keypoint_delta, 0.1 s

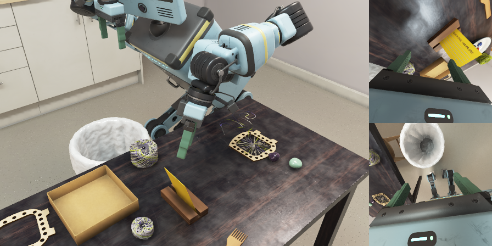R -235 387 1039, 0 100 0, -62 0 78, 110. L 4 525 651, -27 92 -29, -17 -34 -92, 94. Camera 644, 0 57 82, 100 0 0

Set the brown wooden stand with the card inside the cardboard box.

R500500500 L474500498511507503540504497
